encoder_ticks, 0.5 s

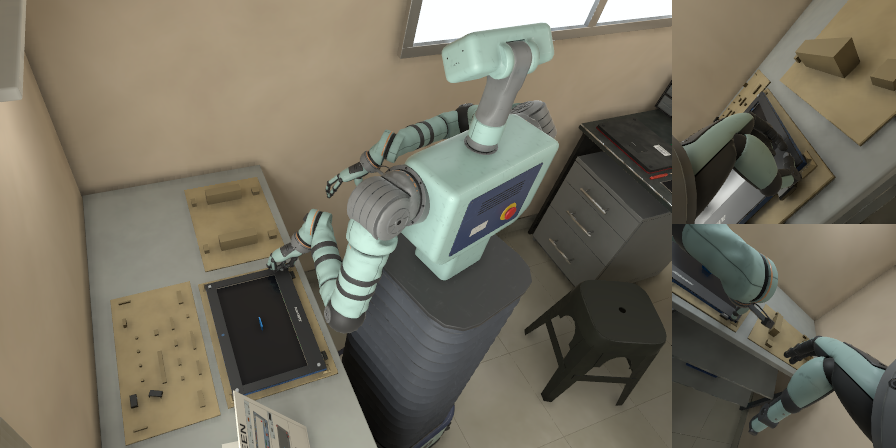R joints 50 32 -73 118 53 -73 59, 327 41 994, 2 3 -100, 53 84 3, 81, tips 13 -10 103, 18 89 104, 3 89 106. L joints -8 13 -23 107 14 -121 136, 296 278 838, 0 0 -100, -26 -96 0, 3, tips 14 -27 91, 15 -50 92, 5 -36 58. Torso joints 401. Base. Camera -448 761 2005, 51 -45 -73, -59 -80 9
2622,2410,1221,3389,2653,1222,2715,81,13,-10,103,18,89,104,3,89,106,1957,2201,1782,3262,2203,674,3595,3,14,-27,91,15,-50,92,5,-36,58,401,0,0,2048

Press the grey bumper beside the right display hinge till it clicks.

2622,2410,1221,3389,2653,1222,2715,81,13,-10,103,18,89,104,4,89,106,1946,2184,1784,3289,2197,649,3590,6,14,-27,91,14,-53,92,5,-36,62,401,0,0,2048
